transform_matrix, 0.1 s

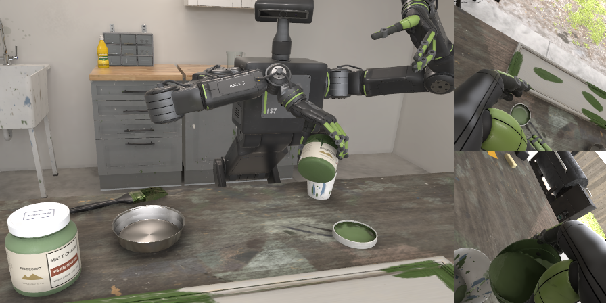R 441 -28 938, 25 6 -97, 66 72 22, 93, tips 15 -11 123, 21 102 125, 4 93 126, -12 94 121, -28 106 101. L 469 107 1201, 18 -86 -47, -85 -38 36, 96, tips 15 12 123, 21 -106 124, 4 -106 125, -13 -107 122, -28 -104 102. Camera 1247 -472 1251, -91 22 -34, 22 97 4
right matrix: -0.707 0.660 0.254 0.441 0.693 0.719 0.058 -0.028 -0.144 0.217 -0.965 0.938; gripper: 0.093; thumb: 0.015 -0.011 0.123; index: 0.021 0.102 0.125; middle: 0.004 0.093 0.126; ring: -0.012 0.094 0.121; little: -0.028 0.106 0.101
left matrix: 0.491 -0.851 0.185 0.469 -0.336 -0.381 -0.861 0.107 0.804 0.361 -0.473 1.201; gripper: 0.096; thumb: 0.015 0.012 0.123; index: 0.021 -0.106 0.124; middle: 0.004 -0.106 0.125; ring: -0.013 -0.107 0.122; little: -0.028 -0.104 0.102

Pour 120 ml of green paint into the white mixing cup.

right matrix: -0.702 0.654 0.283 0.440 0.689 0.724 0.035 -0.027 -0.182 0.219 -0.959 0.938; gripper: 0.078; thumb: 0.015 0.014 0.128; index: 0.020 0.089 0.128; middle: 0.004 0.084 0.126
left matrix: 0.490 -0.852 0.186 0.469 -0.336 -0.381 -0.861 0.107 0.804 0.360 -0.473 1.201
